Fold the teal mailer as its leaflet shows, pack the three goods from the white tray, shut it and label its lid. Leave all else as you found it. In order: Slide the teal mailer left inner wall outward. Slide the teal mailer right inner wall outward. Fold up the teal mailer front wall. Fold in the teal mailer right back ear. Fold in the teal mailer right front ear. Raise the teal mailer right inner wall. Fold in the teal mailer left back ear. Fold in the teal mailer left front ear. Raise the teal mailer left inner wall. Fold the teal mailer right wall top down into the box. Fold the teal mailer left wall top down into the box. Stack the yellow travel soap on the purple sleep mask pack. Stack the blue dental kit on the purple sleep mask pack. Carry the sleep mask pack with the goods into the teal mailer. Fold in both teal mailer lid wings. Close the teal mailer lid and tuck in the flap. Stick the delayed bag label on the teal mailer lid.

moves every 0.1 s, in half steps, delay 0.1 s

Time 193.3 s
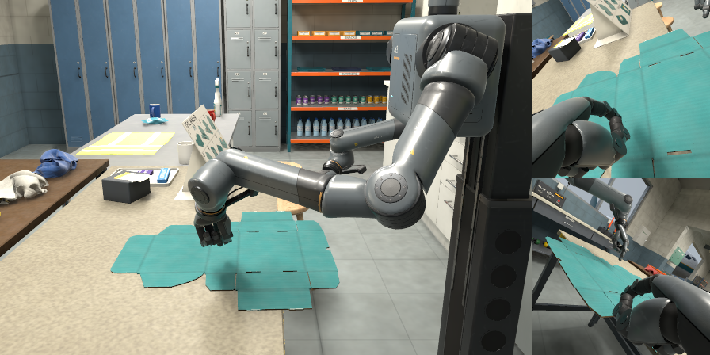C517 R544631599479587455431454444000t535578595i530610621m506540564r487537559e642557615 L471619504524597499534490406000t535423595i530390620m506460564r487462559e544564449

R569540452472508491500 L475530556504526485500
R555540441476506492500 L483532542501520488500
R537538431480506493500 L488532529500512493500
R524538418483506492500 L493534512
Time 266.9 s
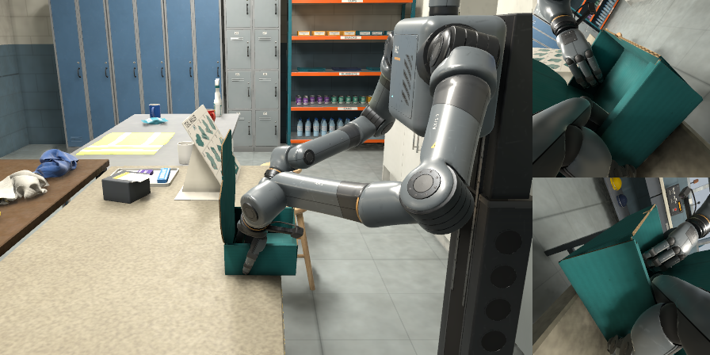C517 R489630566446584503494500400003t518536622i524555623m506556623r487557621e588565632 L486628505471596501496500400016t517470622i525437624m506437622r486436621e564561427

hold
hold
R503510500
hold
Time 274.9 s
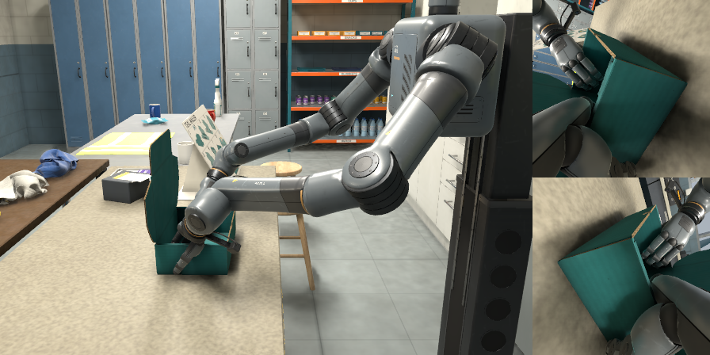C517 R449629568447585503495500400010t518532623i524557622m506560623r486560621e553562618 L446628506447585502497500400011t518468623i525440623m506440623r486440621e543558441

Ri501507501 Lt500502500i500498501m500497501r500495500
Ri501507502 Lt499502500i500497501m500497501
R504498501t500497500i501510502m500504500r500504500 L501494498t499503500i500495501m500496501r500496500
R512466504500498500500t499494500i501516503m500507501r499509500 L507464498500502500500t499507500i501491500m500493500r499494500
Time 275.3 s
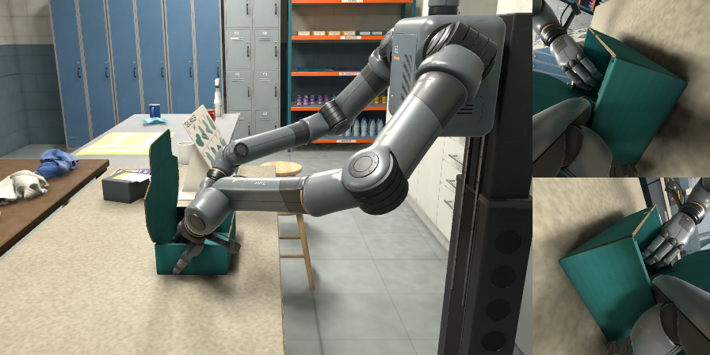C517 R449629568447585503495500400014t518530623i525560622m506562623r486562621e553562618 L446628506447585502497500400017t518471623i525437624m506436624r486435621e543558441

R520430510t499494500i501516502m500507501 L515432496i501493500m500494500
R524416515499500494500i500504501 L522420491499502494500
R526424522499502484500t500497500m500504500r500503500 L522426484500502487500
R522434531499504474500t500492501i500502500m500508501r499507500 L521436478500498477500
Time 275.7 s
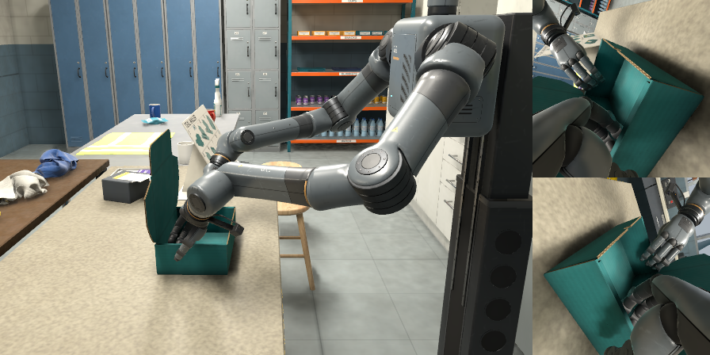C517 R453615570450586502496500400031t517524623i526574625m506570624r485571621e557557627 L450614504449586502496500400031t517477623i526429624m506430624r485430621e545553433

R520442540497506470500t500487501i501509500m500513501r499512500 L520440473500496473500t500503500i500497500m500497500r500497500
R521442551496510472500t500483500i501515500m500516500r499516500 L527440470502492471500t500509500i501492500m500491500r499491500
R527436560497514478500t500482500i502517500m500517500r499516500 L537434471502486474500t500514500i501487500m500486500r499487500
R529432567496518482500t500485500i501514500m500514500r499514500 L544426471502482477500t500516500i501485500m500485500r499486500
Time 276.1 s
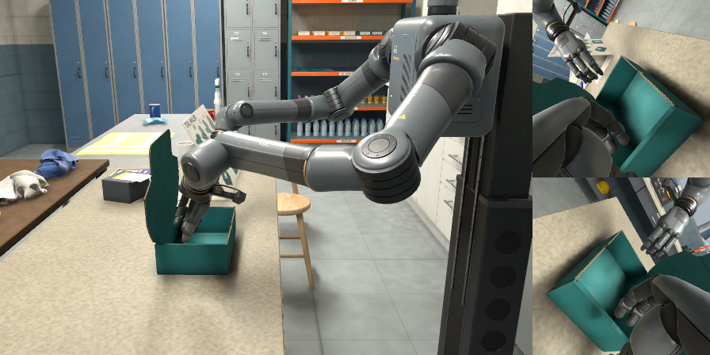C517 R459602580468595503489499401059t517509624i527585625m506585625r484585621e558550634 L456601498467594501501501400042t517482623i526424624m506424624r485424621e545546426

R530430573496520482500m500509500 L550422470502478477500r499489500
R531432576495522484500 L551422469503478480500
R529432574495522484500 L548422469503478480500m500498500
R529432574495522484500 L548422469503476480500
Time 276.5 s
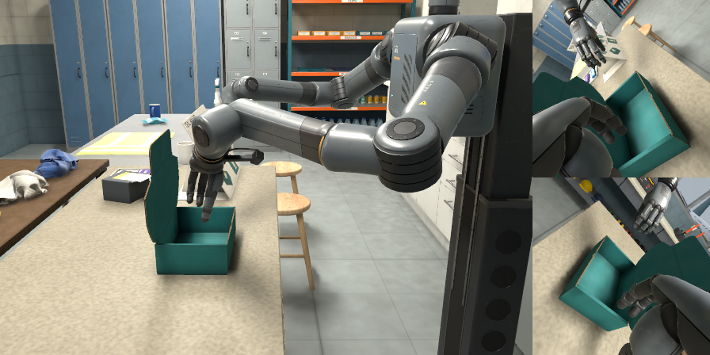C517 R465588594478598503476498403082t517497624i528596625m506596625r483596621e563544642 L466586492480598499515502401067t517495623i527411624m506412624r484411621e550540418

R526430575496522485500 L551420469503476480500
R527432573496522485500 L553422470504476481500
R529430574496524485500 L546426472503478482500
R529432574496522485500 L528456483502486487500
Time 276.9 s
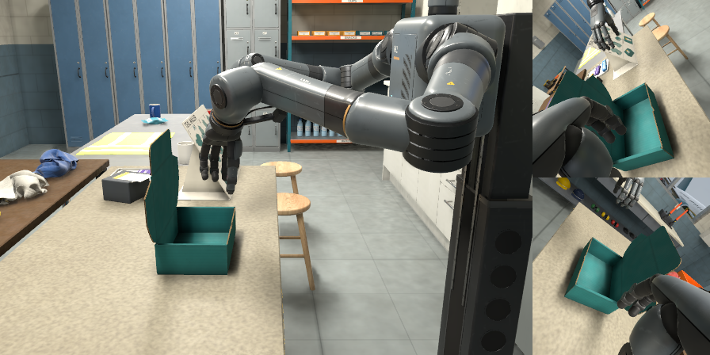C517 R472573610490599502459498409083t517497624i528596625m506597625r483596621e570535649 L478568485494600499533501406069t517496623i527411624m506411624r484410621e558530410

R524436571496520485500 L509486494
R515462544498512489500
R503490512
R499500502
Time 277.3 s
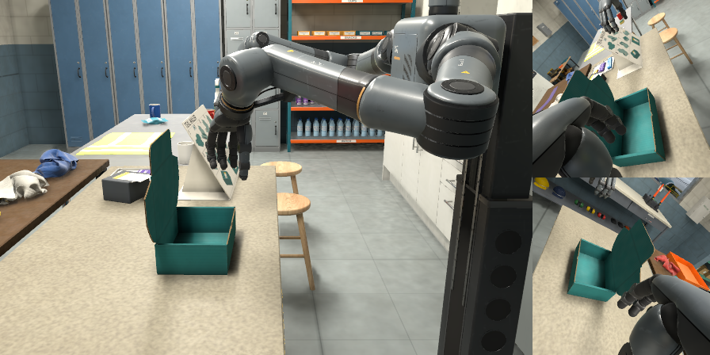C517 R478560624500600500447500415083t517497624i528596625m506597625r483596621e575528653 L482563484500600500539500408069t517496623i527411624m506411624r484410621e560526408

R498500499500500500500
R501500498
hold
L500498500
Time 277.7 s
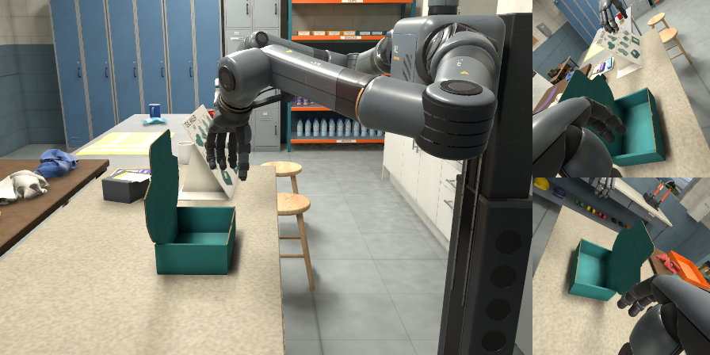C517 R478560624500600500447500415083t517497624i528596625m506597625r483596621e574528653 L482563483500600500539500408069t517496623i527411624m506411624r484410621e560526408

L501498498
L501498498
hold
hold
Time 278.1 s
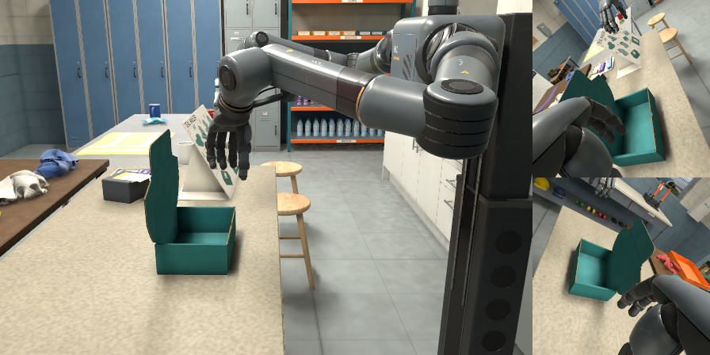C517 R478560624500600500447500415083t517497624i528596625m506597625r483596621e574528653 L482562483500600500539500408069t517496623i527411624m506411624r484410621e560526408

R500496500 L502494501
R500482500e502480501 L500482500e499488502
R500464500e502464501 L500466500e499470502
R500454500e500458500 L500456500e500460500
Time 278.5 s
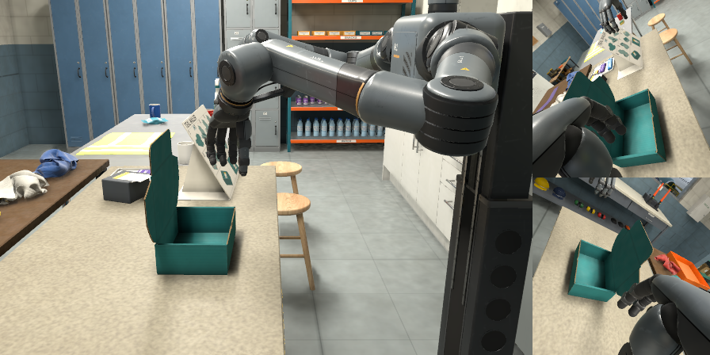C517 R477556624500600500447500415083t517497624i528596625m506597625r483596621e574523653 L482558483500600500539500408069t517496623i527411624m506411624r484410621e560523408

R501458498e500460500 L503458500e500460500
R500466500e503464500 L500466500e500462500
R500482500e503476500 L500482500e500476500
hold
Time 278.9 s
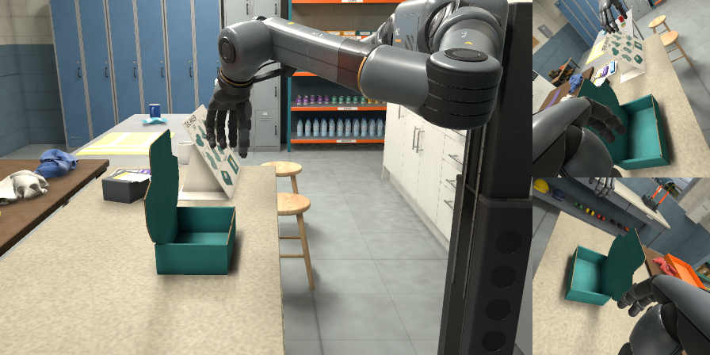C517 R478548624500600500447500415083t517497624i528596625m506597625r483596621e574516653 L482551483500600500539500408069t517496623i527411624m506411624r484410621e560515408

hold
hold
hold
hold
Re504480505
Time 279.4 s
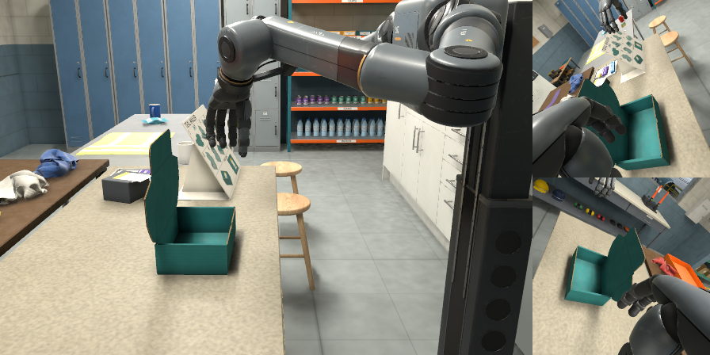C517 R478549624500600500447500415083t517497624i528596625m506597625r483596621e575516653 L482551483500600500539500408069t517496623i527411624m506411624r484410621e560515408

Re506448512
R500500500e508432513
Re506434509
Re504444505
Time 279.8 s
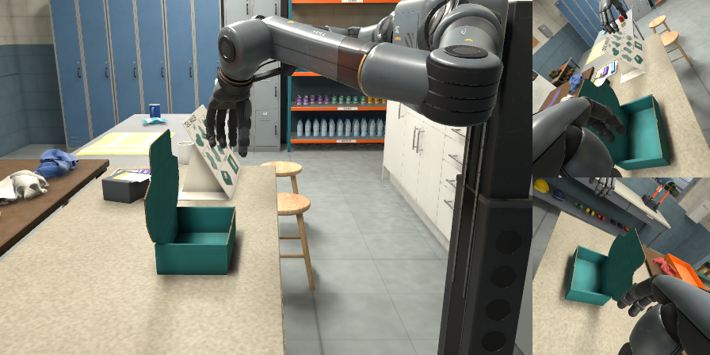C517 R477549624500600501447501415083t517497624i528596625m506597625r483596621e576503655 L482551483500600500539500408069t517496623i527411624m506411624r484410621e560515408

R500500500e500446503 Le500498500
Re498450499 L500500500
R502500501e494456498
Re497468498
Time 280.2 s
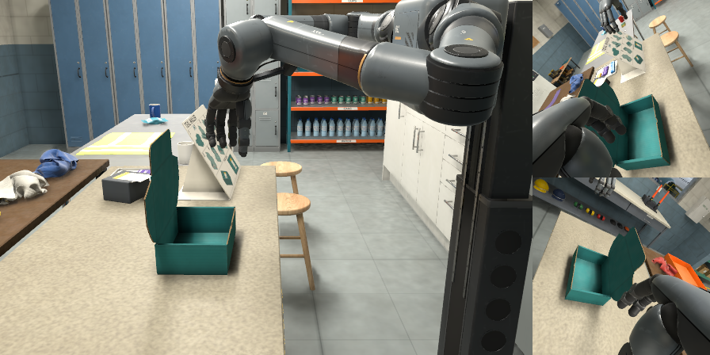C517 R477549624500600501447500415083t517497624i528596625m506597625r483596621e575492655 L482551483500600500539500408069t517496623i527411624m506411624r484410621e560515408

hold
hold
hold
B500500497
B500500490
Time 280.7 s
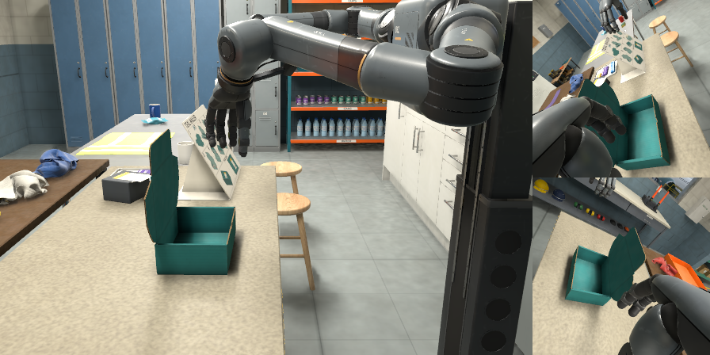C517 R478549624500600501447500415083t517497624i528596625m506597625r483596621e575491655 L482551483500600500539500408069t517496623i527411624m506411624r484410621e560515408

B500500481
B500500472
R502500504 B500500464
L499498504 B500500457
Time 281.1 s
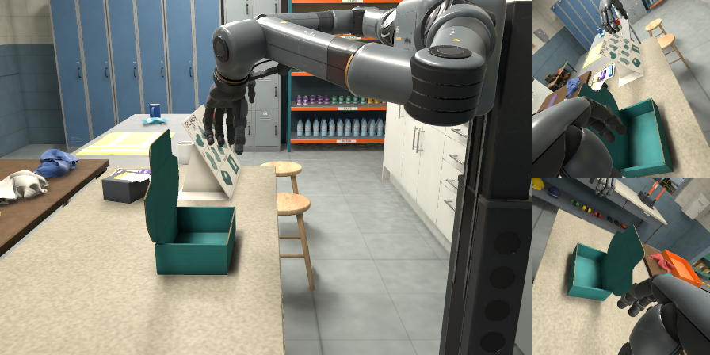C517 R484548632500600501442500419083t517497624i528596625m506597625r483596621e585491657 L479551491500600500533500406069t517496623i527411624m506411624r484410621e551515412

B500500451
R502500501 B500500445
R502500501500502500500 L502500501 B500500439
L502500501 B500500433
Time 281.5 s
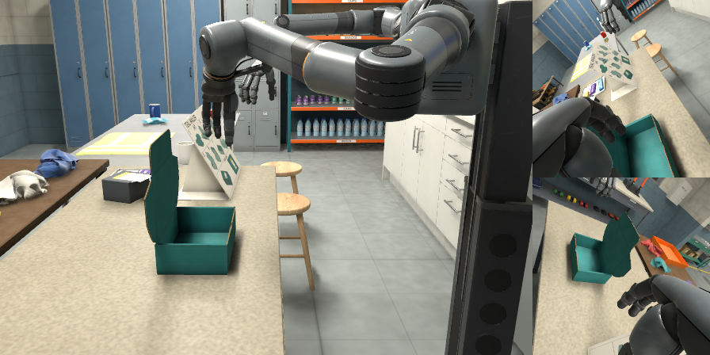C517 R502549650500600501429500429083t517497624i528596625m506597625r483596621e607490659 L475551512500600500518500402069t517496623i527411624m506411624r484410621e532515423

B500500428
B500500424
R502500501 B500500422
L502500501500502500500 B500500419
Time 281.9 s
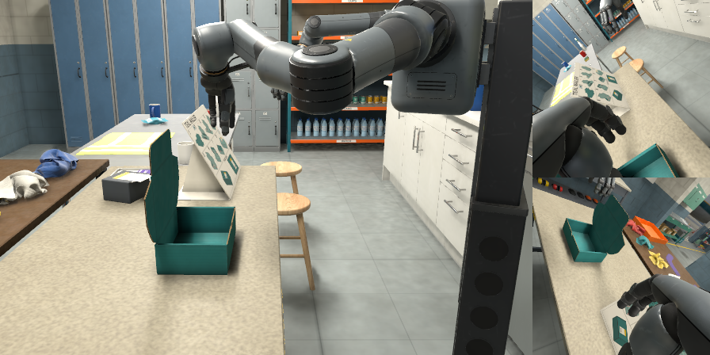C517 R531549671500600501415500447083t517497624i528596625m506597625r483596621e637490656 L475551542500600500496500400069t517496623i527411624m506411624r484410621e510515443

B500500418
B500500418
L500498500 B500500419
R501498498 B500500420
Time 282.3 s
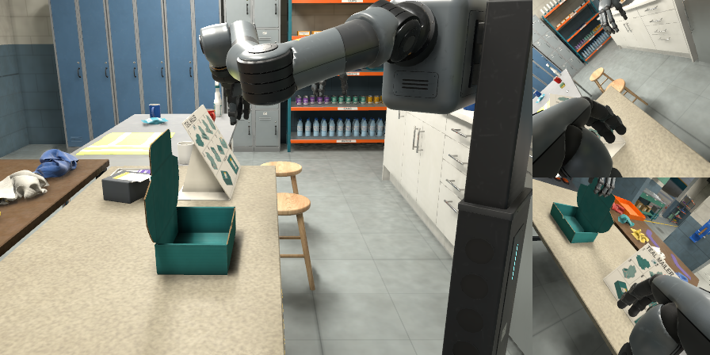C517 R569549686500600501405500470083t517497624i528596625m506597625r483596621e668490645 L483551575500600500470500405069t517496623i527411624m506411624r484410621e492515471

B500500422
B500500426
B500500430
L500500497 B500500435
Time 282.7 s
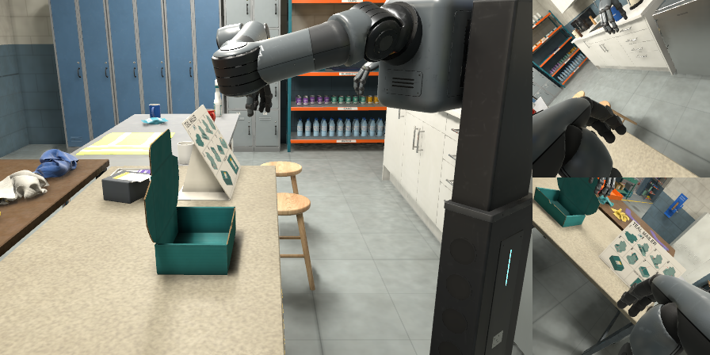C517 R607548691500600500400500493083t517497624i528596625m506597625r483596621e693490628 L497551603500600500449500414069t517496623i527411624m506411624r484410621e482515499

R498500499 B500500441
B500500448
B500500455
B500500462
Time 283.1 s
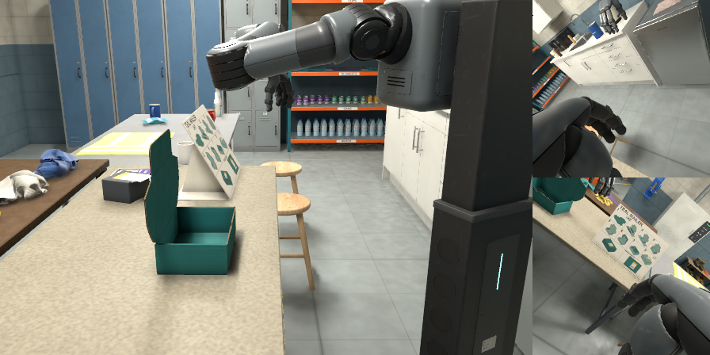C517 R636549688500600500401500510083t517497624i528596625m506597625r483596621e708490613 L512551621500600500435500424069t517496623i527411624m506411624r484410621e479515520

R497498500 L497500498 B500500470
B500500478
R497500500 B500500486
R496500499500498500500 L498500499500498500500
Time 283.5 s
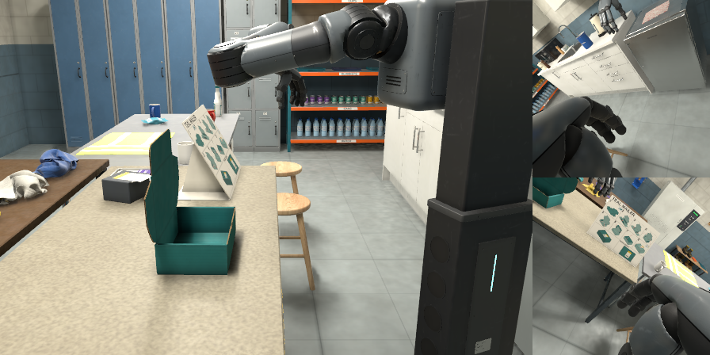C517 R649548686500600500402500519083t517497624i528596625m506597625r483596621e714490606 L520551629500600500428500430069t517496623i527411624m506411624r484410621e479515529

B505500498
L498500499 B514500498
B526500495
B537500492
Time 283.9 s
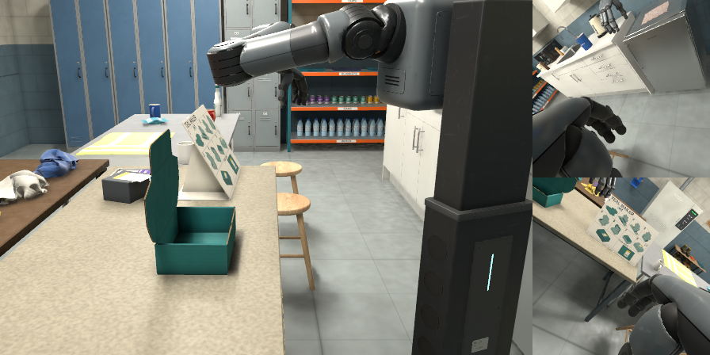C517 R649548688500600501402500519083t517497624i528596625m506597625r483596621e713491611 L520550632500600500428500430069t517496623i527411624m506411624r484410621e477515535

B546499489
B553499487
B558499488
B561499489
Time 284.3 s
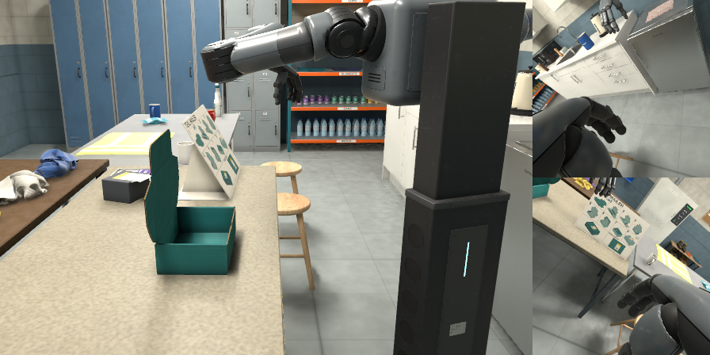C517 R648549708500600500403500522083t517497624i528596625m506597625r483596621e709491628 L517551657500600500426500433069t517496623i527411624m506411624r484410621e470515562

B563499487
B563499487
B562499488
B556499489
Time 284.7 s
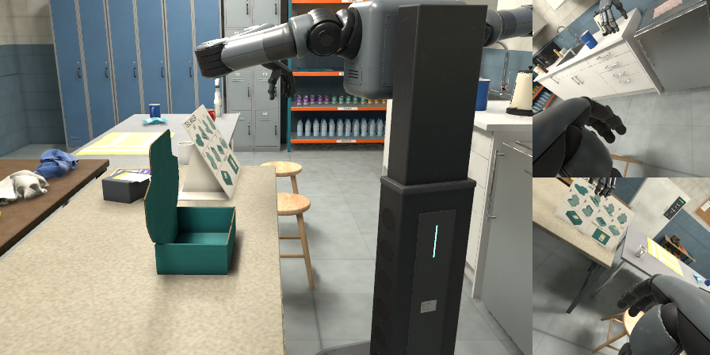C517 R646548732500600500403500526083t517497624i528596625m506597625r483596621e704491651 L513551687500600500423500436069t517496623i527411624m506411624r484410621e463515594

B550499489
B542499491
B533500494
B523500497
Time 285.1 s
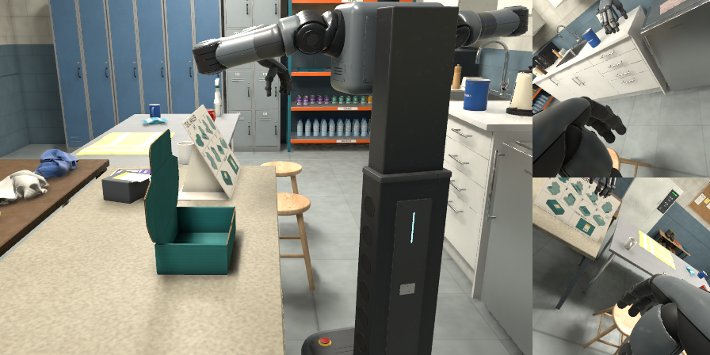C517 R647549751500600500404500529083t517497624i528596625m506597625r483596621e702491666 L512551711500600499421500439069t517496623i527411624m506411624r484410621e459515617

B511500498
B503500500
B502500506
B504500513
